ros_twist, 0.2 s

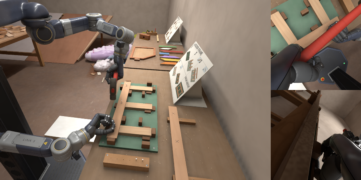R 474 -11 52, 95 29 -8, -28 95 10, 0, tips 17 40 106, 19 51 108, 6 44 67, -10 41 60, -21 40 54. L 392 139 186, -77 -30 -56, -63 21 75, 0, tips 35 -65 102, 21 -42 64, 5 -40 64, -10 -37 60, -22 -34 57. Base. Camera 597 -510 573, -7 83 -55, 99 10 3

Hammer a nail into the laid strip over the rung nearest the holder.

right_twist: {linear: {x: 0.000, y: 0.001, z: -0.008}, angular: {x: 0.00, y: 0.00, z: 0.00}}
right_gripper: {position: 0.000}
right_thumb: {thumb_x: 0.001, thumb_y: 0.008, thumb_z: -0.005}
right_index: {index_x: 0.000, index_y: 0.000, index_z: 0.000}
right_middle: {middle_x: 0.000, middle_y: 0.003, middle_z: -0.005}
right_ring: {ring_x: 0.000, ring_y: 0.000, ring_z: 0.000}
right_little: {little_x: -0.002, little_y: 0.003, little_z: -0.005}
left_twist: {linear: {x: 0.000, y: 0.000, z: -0.002}, angular: {x: 0.00, y: 0.00, z: 0.00}}
left_gripper: {position: 0.000}
left_thumb: {thumb_x: 0.000, thumb_y: 0.000, thumb_z: 0.000}
left_index: {index_x: -0.001, index_y: 0.000, index_z: 0.005}
left_middle: {middle_x: 0.000, middle_y: 0.000, middle_z: 0.000}
left_ring: {ring_x: 0.000, ring_y: 0.000, ring_z: 0.000}
left_little: {little_x: 0.000, little_y: 0.000, little_z: 0.000}
cmd_vel: {linear: {x: 0.000, y: 0.000}, angular: {z: 0.00}}
